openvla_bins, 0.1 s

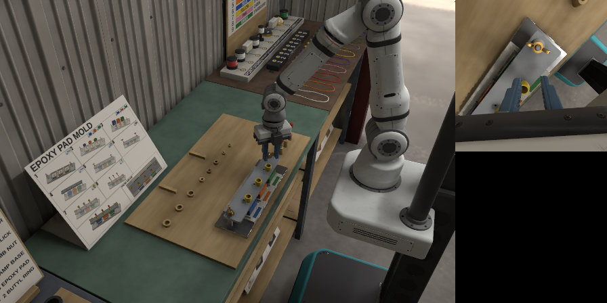R 143 14 1376, 1 78 62, 95 -20 24, 29. Base. Camera 986, 0 -78 -63

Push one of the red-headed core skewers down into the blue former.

134 117 141 128 142 140 61 128 128 128
